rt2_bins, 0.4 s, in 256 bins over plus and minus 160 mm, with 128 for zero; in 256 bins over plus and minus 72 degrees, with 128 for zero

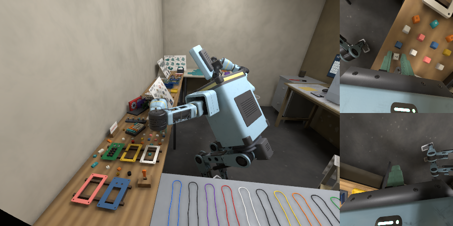R 461 -413 192, -1 0 -100, -98 22 1, 0. L 275 429 18, -38 27 -89, 57 82 0, 25. Base. Camera -435 1009 645, 66 -60 -46, -68 -74 -1

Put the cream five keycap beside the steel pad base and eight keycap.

0 128 128 128 128 128 128 255 128 128 133 128 128 128 182 128 128 128
